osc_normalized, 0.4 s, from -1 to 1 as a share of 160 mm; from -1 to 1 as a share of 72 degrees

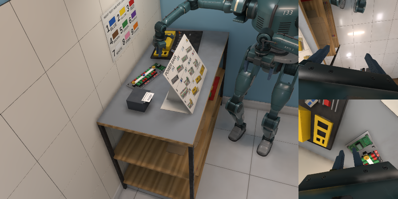R 382 -626 92, 4 -16 -99, 43 89 -13, 26. L 411 67 223, 0 0 -100, 0 100 0, 110. Base. Camera 1459 401 1044, -49 -55 -68, -66 74 -13

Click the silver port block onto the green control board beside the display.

[-0.490, -0.084, 0.005, -0.082, 0.175, -0.600, 0.56, 0.000, 0.000, 0.000, 0.000, 0.000, 0.000, -1.00, 0.000, 0.000, 0.000]
